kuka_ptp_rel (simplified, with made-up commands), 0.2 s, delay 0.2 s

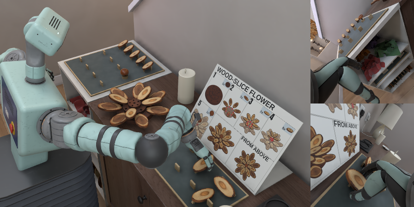R joints 92 86 -91 113 -156 109 -69, 517 -414 862, 23 1 -97, 3 -100 0, 52, tips 13 6 105, 18 70 105, 3 70 106. L joints -52 31 54 134 101 -68 -4, 179 491 809, 0 0 -100, -100 0 0, 81, tips 13 10 103, 18 -89 104, 3 -90 105. Torso joints 163. Base. Camera -66 -1066 1816, 40 68 -62, 86 -51 -1

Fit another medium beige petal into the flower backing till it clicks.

R: GRIP(38.1)
R: SET_thumb({thumb_x 0.0, thumb_y 2.2, thumb_z 0.0})
R: SET_index({index_x 0.0, index_y -3.0, index_z 0.0})
R: SET_middle({middle_x -0.1, middle_y -4.0, middle_z 0.0})
